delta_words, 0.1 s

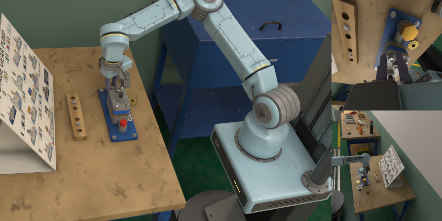R -19 972 1079, 0 100 0, 69 0 72, 19. Camera 1071, 12 69 71, 98 -17 0

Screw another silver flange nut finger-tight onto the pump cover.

R right 2 near 4 ccw 25
